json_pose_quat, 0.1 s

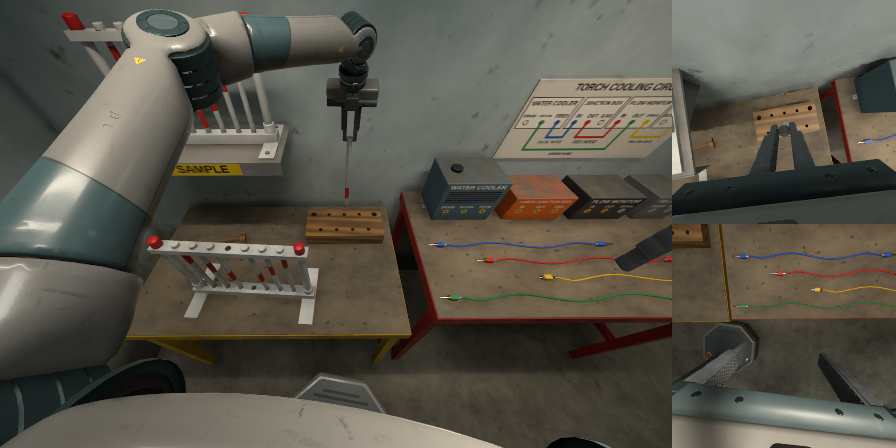R 411 -537 481, 0 0 -100, 0 -100 0, 128. L 794 66 471, 26 3 -97, 11 -99 0, 20. Base. Camera 133 9 827, 64 10 -76, 15 -99 0
{"right": {"position": [0.411, -0.537, 0.481], "rotation": [0.001, -1.000, 0.000, 0.001], "gripper": 0.128}, "left": {"position": [0.794, 0.066, 0.471], "rotation": [0.008, -0.990, -0.055, -0.131], "gripper": 0.020}, "base": [0.000, 0.000, 0.000]}

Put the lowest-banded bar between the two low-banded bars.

{"right": {"rotation": [0.000, -1.000, 0.000, 0.001]}, "left": {"position": [0.745, 0.111, 0.512], "rotation": [0.009, -0.990, -0.059, -0.126], "gripper": 0.000}}
